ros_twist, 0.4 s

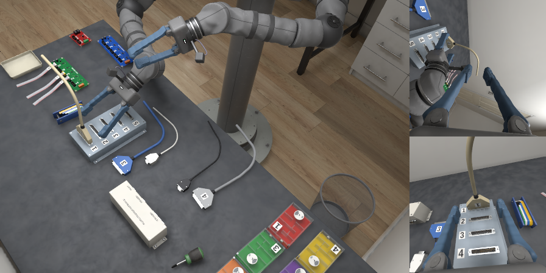R 651 -483 85, 66 -60 -45, -67 -74 0, 95. L 569 -348 307, 44 -83 -34, 15 -30 94, 30. Camera 1351 -134 1073, -58 0 -82, -11 99 8

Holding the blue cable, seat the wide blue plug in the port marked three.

right_twist: {linear: {x: 0.000, y: 0.000, z: 0.000}, angular: {x: 0.00, y: 0.00, z: 0.00}}
right_gripper: {position: 0.095}
left_twist: {linear: {x: 0.007, y: 0.018, z: -0.004}, angular: {x: 0.08, y: -0.05, z: -0.02}}
left_gripper: {position: 0.030}
